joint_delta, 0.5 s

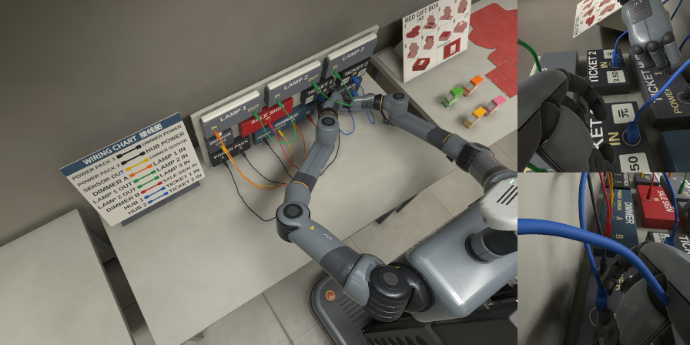R joints 29 40 -35 52 -32 35 16, 735 -273 46, 85 5 -52, 9 97 23, 3, tips 16 35 107, 25 63 109, 6 45 64, -14 43 57. L joints 68 28 -80 75 -3 -17 27, 717 -126 189, 83 -8 -55, -5 97 -22, 15, tips 18 -25 108, 26 -68 109, 6 -44 75, -13 -40 67. Torso joints 641. Base. Camera 156 519 1279, 36 -23 -90, -54 -84 0

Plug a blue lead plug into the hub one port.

R507495499486503506496497t506522487i498479486m500500500r500500500 L500499500500500500500501t500500500i500500500m500500500r500500500 B500500500
